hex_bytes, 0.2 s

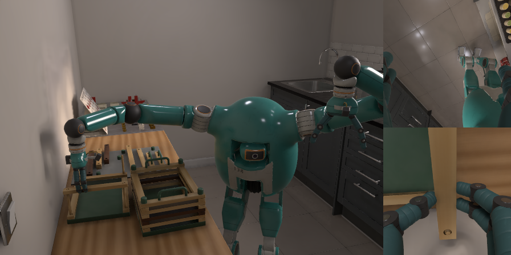R -427 606 1155, 2 100 -4, 22 -4 -98, 20, tips 0 -20 145, 12 17 146, -12 16 146. L 460 383 1013, 0 100 0, -95 0 31, 126, tips 0 75 145, 12 -74 147, -12 -74 147. Base. Camera 1552, -1 31 95, 100 2 0

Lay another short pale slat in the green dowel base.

7F57F09A6800800800F62800800800800800800800800800800800800800800800000800800800800800800800800800800800800
